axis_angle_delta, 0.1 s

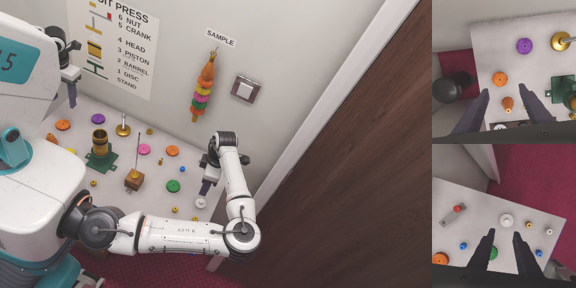R 410 -406 118, 0 1 -100, -99 -13 0, 38. L 481 184 148, 0 0 -100, 1 -100 0, 62. Base. Camera -226 -420 1091, 65 3 -76, 33 -91 24

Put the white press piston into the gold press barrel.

right position: -0.4 -1.1 -2.6; rotation: -1.00 0.04 -0.02 0.3
left position: 0.0 0.0 0.0; rotation: 0.95 -0.31 -0.03 0.1
base: 0.0 0.0 0.0
